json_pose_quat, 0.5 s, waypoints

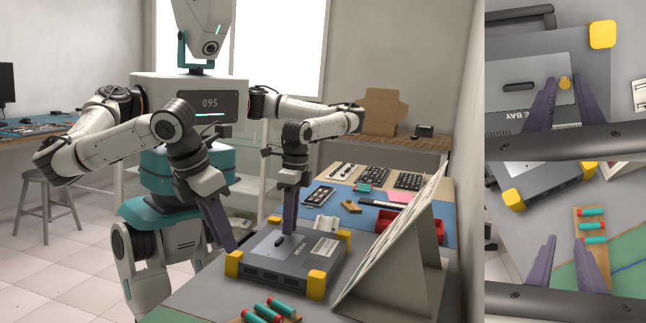R 547 -212 152, 5 42 -91, 99 -11 0, 28. L 390 109 59, 0 0 -100, -50 87 0, 28. Base. Camera 1172 -663 492, -77 59 -23, 60 80 5
{"right": {"position": [0.547, -0.212, 0.152], "rotation": [0.145, -0.728, -0.650, -0.161], "gripper": 0.028}, "left": {"position": [0.390, 0.109, 0.059], "rotation": [0.001, -0.257, 0.966, -0.001], "gripper": 0.028}, "base": [0.000, 0.000, 0.000]}

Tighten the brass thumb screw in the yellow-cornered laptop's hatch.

{"left": {"position": [0.390, 0.108, 0.059], "rotation": [0.001, -0.723, 0.691, 0.001]}}
